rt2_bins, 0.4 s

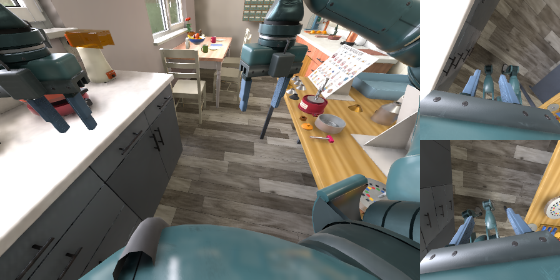R 359 -248 1121, -1 0 -100, -15 -99 0, 73. L 418 148 1119, 0 1 -100, -16 -99 -1, 41. Base. Head -20 44. Camera 108 -28 1297, 68 -25 -69, -34 -94 0

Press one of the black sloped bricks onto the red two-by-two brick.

0 128 128 128 128 128 128 86 128 128 128 128 128 128 159 142 122 122 128 128
